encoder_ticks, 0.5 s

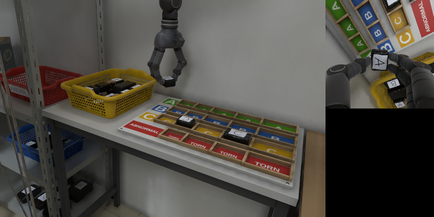R joints 89 43 -118 111 -63 -12 2, 654 -248 131, 2 -1 -100, -90 44 -2, 40, tips 0 -32 176, 15 31 178, -15 31 178. Torso joints 889. Base. Camera -123 -772 398, 76 52 -39, 59 -81 5
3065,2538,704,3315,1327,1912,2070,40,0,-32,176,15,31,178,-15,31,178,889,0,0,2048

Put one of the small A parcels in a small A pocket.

3075,2592,660,3236,1387,1939,1691,25,0,-24,174,15,25,176,-15,25,177,891,0,0,2048
